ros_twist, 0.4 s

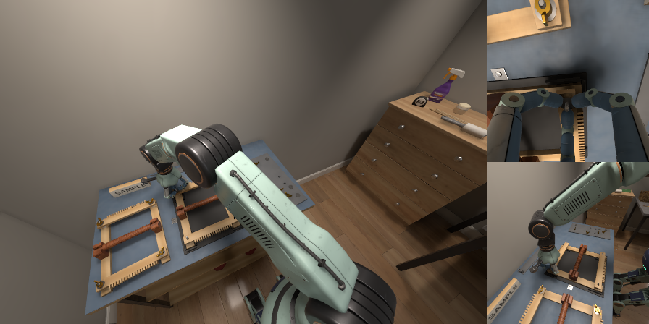R 559 275 43, 0 0 -100, 81 -58 0, 16, tips 0 -17 132, 13 7 132, -13 7 132. Base. Camera 44 177 710, 61 -28 -74, -42 -91 0

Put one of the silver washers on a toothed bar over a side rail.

twist: {linear: {x: 0.000, y: 0.000, z: 0.000}, angular: {x: 0.00, y: 0.00, z: 0.00}}
gripper: {position: 0.018}
thumb: {thumb_x: 0.000, thumb_y: -0.012, thumb_z: 0.003}
index: {index_x: 0.017, index_y: 0.009, index_z: 0.008}
middle: {middle_x: -0.018, middle_y: 0.009, middle_z: 0.008}
cmd_vel: {linear: {x: 0.000, y: 0.000}, angular: {z: 0.000}}
